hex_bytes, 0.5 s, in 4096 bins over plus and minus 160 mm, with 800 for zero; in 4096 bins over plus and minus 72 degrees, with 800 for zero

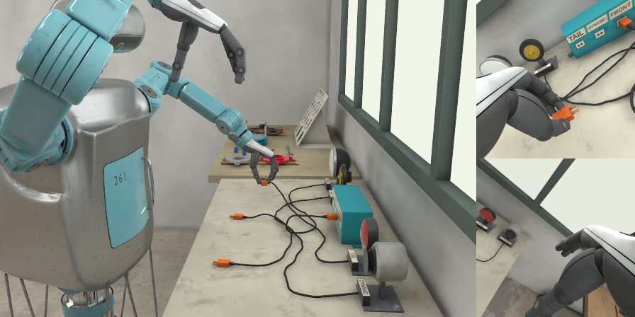R -55 55 825, 0 100 0, 97 0 -23, 96, tips 15 -12 123, 21 106 124, 4 106 125. L 77 439 1472, 2 99 -14, -98 -1 -18, 15, tips 15 -32 124, 21 -61 125, 4 -62 125. Base. Camera 533, 0 24 97, 100 2 0

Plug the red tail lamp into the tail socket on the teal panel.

800800800800800800000800800800800800800800800800B095FD8C98BB800306FE9800800800800800800800800800800800800
